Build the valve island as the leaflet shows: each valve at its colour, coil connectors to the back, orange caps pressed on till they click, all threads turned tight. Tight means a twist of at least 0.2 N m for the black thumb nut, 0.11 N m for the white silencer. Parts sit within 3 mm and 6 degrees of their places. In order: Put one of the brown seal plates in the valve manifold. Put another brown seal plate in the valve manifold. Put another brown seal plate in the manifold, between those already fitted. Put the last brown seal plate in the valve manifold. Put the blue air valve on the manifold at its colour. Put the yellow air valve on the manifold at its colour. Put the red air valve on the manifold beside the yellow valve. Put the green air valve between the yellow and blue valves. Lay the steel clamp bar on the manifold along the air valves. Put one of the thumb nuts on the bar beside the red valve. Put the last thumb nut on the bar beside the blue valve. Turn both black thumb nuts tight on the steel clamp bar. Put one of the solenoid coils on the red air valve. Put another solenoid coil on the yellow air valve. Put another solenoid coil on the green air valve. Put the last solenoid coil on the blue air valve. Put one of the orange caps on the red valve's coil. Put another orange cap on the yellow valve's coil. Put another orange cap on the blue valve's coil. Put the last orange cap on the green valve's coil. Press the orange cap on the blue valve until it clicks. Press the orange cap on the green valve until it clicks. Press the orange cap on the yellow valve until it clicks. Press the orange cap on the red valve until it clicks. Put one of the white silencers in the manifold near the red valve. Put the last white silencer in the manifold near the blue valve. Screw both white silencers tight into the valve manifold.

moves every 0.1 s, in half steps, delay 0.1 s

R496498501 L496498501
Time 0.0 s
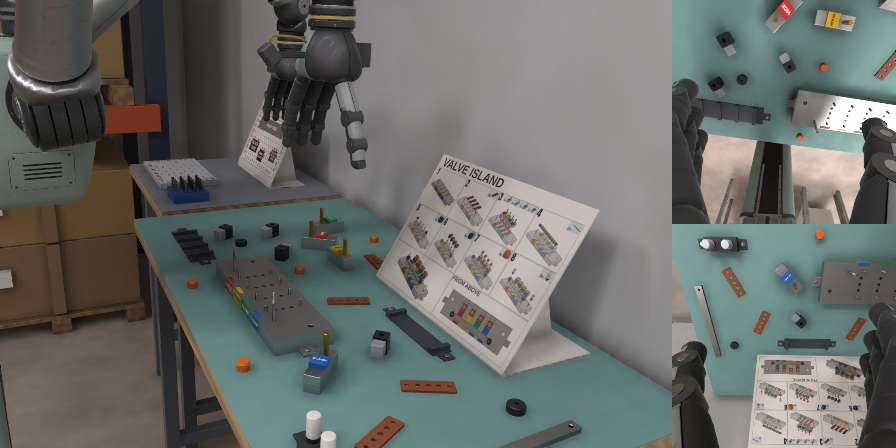C518 R496537454499600500449499586126t500425645i523574647m500574647r477574647e424463429 L474548587500600500551500414126t500576645i523426647m500426647r477426647e397471600

L496500501
hold
R496500500e507494495 Le506496504
Re509490490 Le508490510
Re512488487 L496500500e509486512
Re512488487 Le509486512
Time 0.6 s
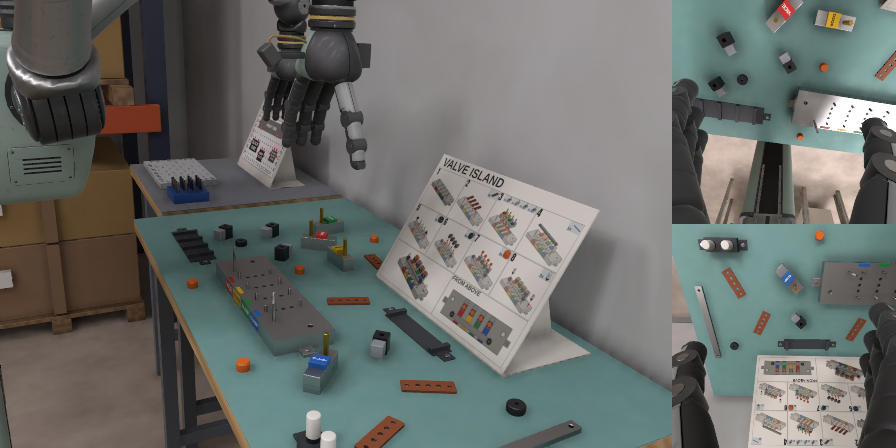C518 R496537454499600500449499586126t500425645i523574647m500574647r477574647e424462428 L474549587500600500551500414126t500576645i523426647m500426647r477426647e398470601

R498498501e512484487 Le509484512
Re514482486 Le512482513
Re515482483 Le512482514
Re515482483 Le512480514
Re516480485 Le512480513
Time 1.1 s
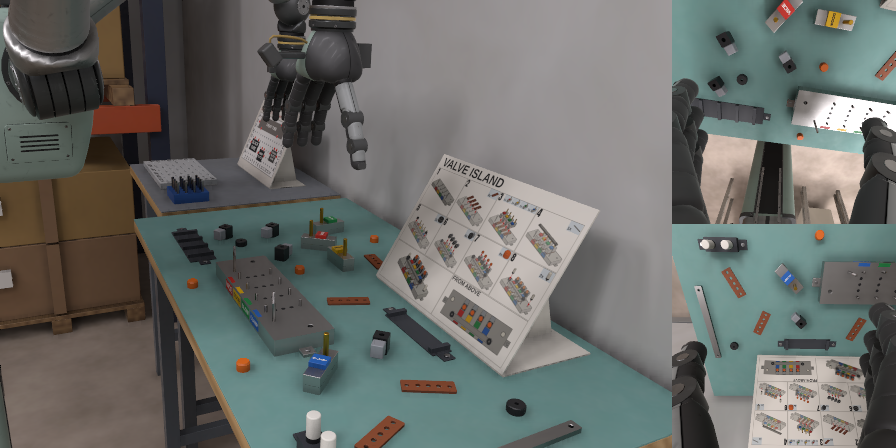C518 R496537454499600500449499586126t500425645i523574647m500574647r477574647e427457424 L474549587500600500551500414126t500576645i523426647m500426647r477426647e400465605

Re514480488 Le513480510
R497498499e514480488 Le513482510
R497498499e515480490 Le512482508
Re515480490 Le512482508
Re516480491 Le511482506
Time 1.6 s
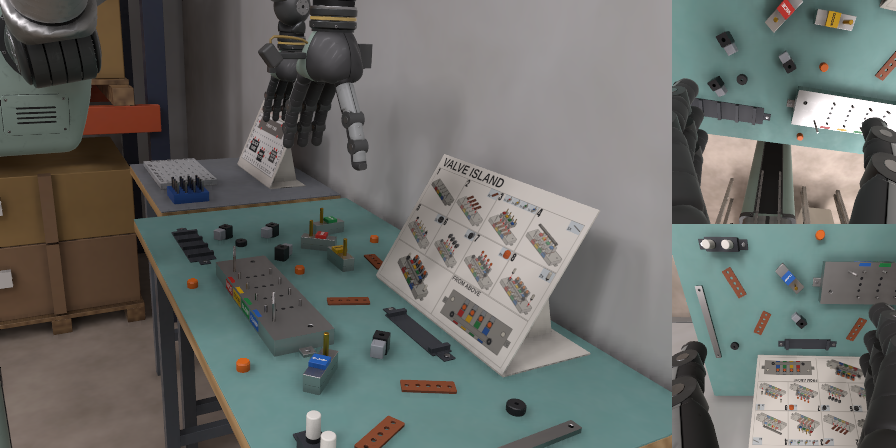C518 R496537454499600501449499586126t500425645i523574647m500574647r477574647e430451420 L474549587500600500551500414126t500576645i523426647m500426647r477426647e402459609

Re515482494 Le510484504
Re513486495 Le510488503
R496496500e512488497 L496496501e508492503
Re510492498 Le507494501
R498496501
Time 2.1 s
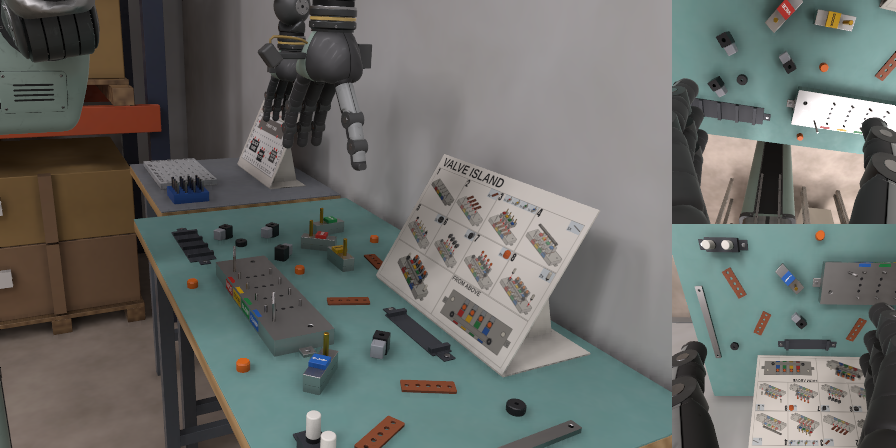C518 R496537454499600500449499586126t500425645i523574647m500574647r477574647e432447417 L474549587500600500551500414126t500576645i523426647m500426647r477426647e404454611

hold
R496496501
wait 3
R496498500
R496500500500502500500
R495504498503504501500
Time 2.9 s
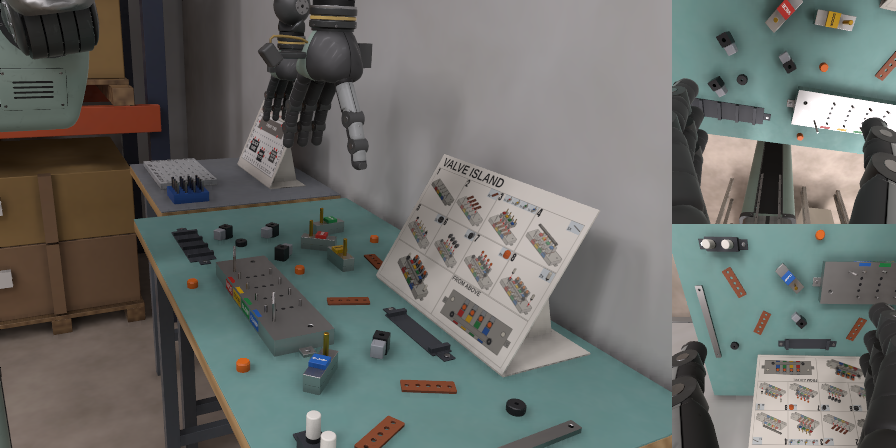C518 R496537454499600501449499586126t500425645i523574647m500574647r477574647e432446417 L474549587500600500551500414126t500576645i523426647m500426647r477426647e404454611

R493510494504508500500
R491516495507510501500 L496498500
R490522496509512501500
R490526496512514502500
R488532498512516504500
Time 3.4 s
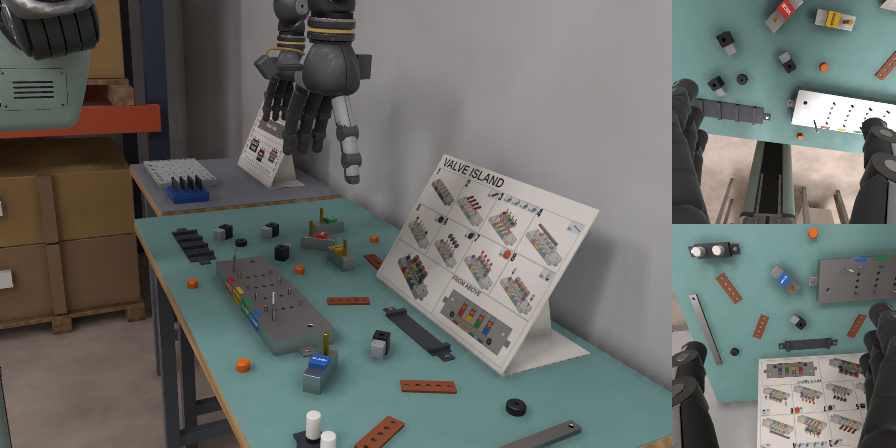C518 R495541453498600506456494589126t500425645i523574647m500574647r477574647e431451413 L474549587500600500551500414126t500576645i523426647m500426647r477426647e404454611

R486538503513518506500e506548472
R485544510516518507500e507560469
R485548517516516507500e509562473
R484554526516516509500e513566478
R483556537517516510500e519572482
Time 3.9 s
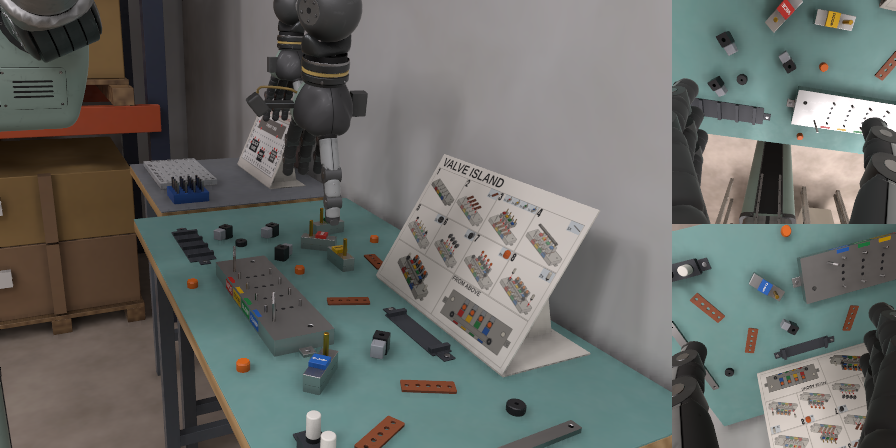C518 R492553455495598520471479594126t500425645i523574647m500574647r477574647e431464405 L474549586500600500551500414126t500576645i523426647m500426647r477426647e404454611

R481556551517516510500e523576487
R481556561516514513500e530576494
R480554573516510513500e536580503
R480552584514508514500e540576508
R478544591512506514500e547570516
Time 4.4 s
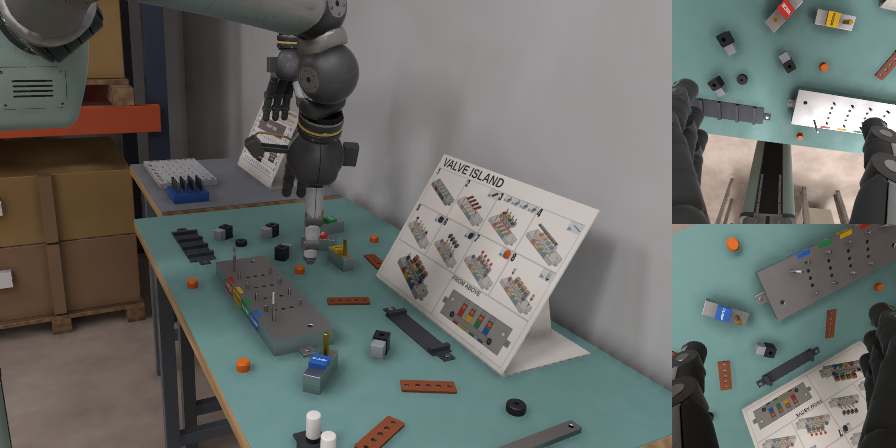C518 R487568470487592536487462592126t500425645i523574647m500574647r477574647e437484402 L474548587500600500551500414126t500576645i523426647m500426647r477426647e404454611

R474542597510502515500e554568528
R476532602509498512500
R474528601504498511500e560550543
R473520599502496510500e561536549
R471514595499494507500e562524557
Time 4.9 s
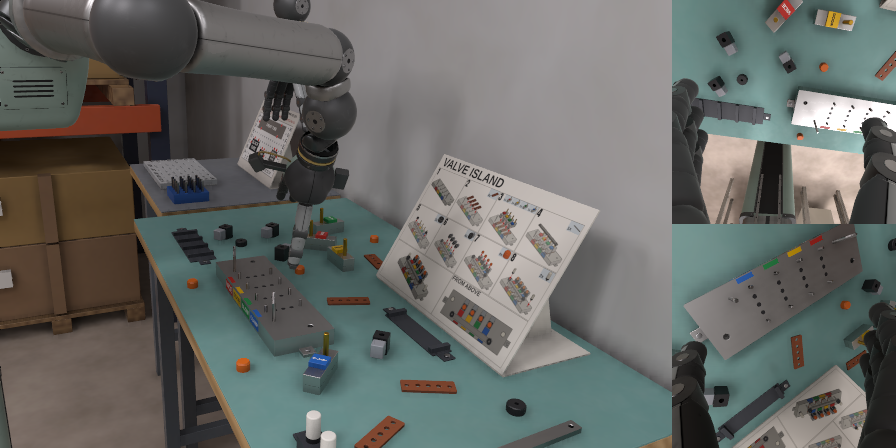C518 R481579497475587543494454589126t500425645i523574647m500574647r477574647e451501410 L474548587500600500551500414126t500576645i523426647m500426647r477426647e404453611

R470510592495492504500e565512565
R471506583493492503500e559504567
R477504572491492499500e555494568
R480502562488492496500e549480569
R485500549486494493500e544468566
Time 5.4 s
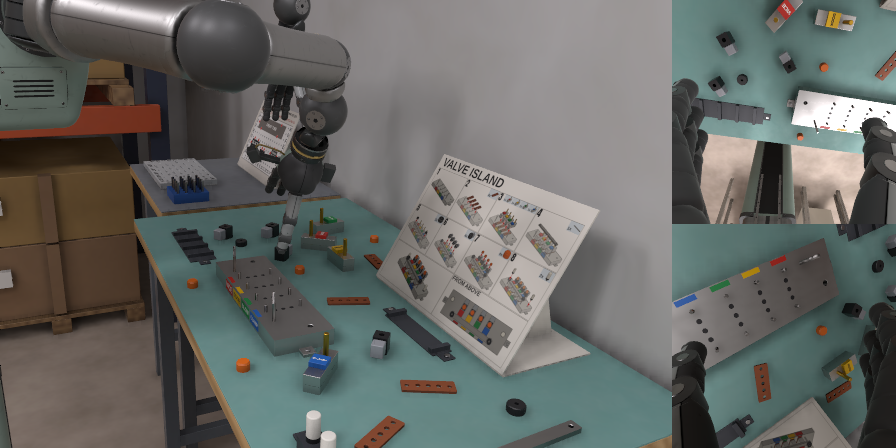C518 R474582520469588536489459590126t500425645i523574647m500574647r477574647e467503427 L474548587500600500551500414126t500576645i523426647m500426647r477426647e404453611

R490496539484494491500e540466568
R497496529483496490500e533460566
R501496523484496487500e527452562
R508492514483498485500e521446558
R511492506483500485500e515448554
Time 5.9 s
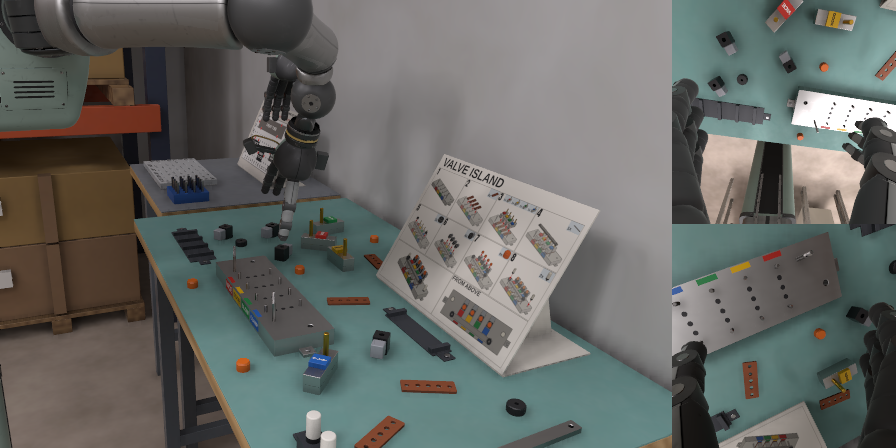C518 R473582530476595521482474595126t500425645i523574647m500574647r477574647e477493444 L474549587500600500551500414126t500576645i523426647m500426647r477426647e404454611

R514492503485500484500e510454548
R518490497485500484500e506456543
R519486494487502484500e502454538
R519488494488502486500e501460534
R517488495490502487500e499466530
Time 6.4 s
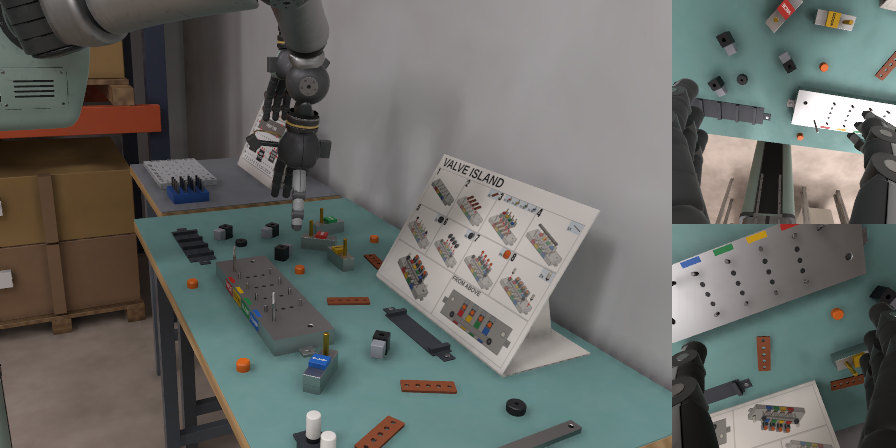C518 R479580529490599507480491597126t500425645i523574647m500574647r477574647e479479456 L474549587500600500551500414126t500576645i523426647m500426647r477426647e404453611

R515488494492502490500e498472527
R511490496493502492500e499478520
R507492495495502493500e499484513
R503494497e499490513
R500496500499500498500
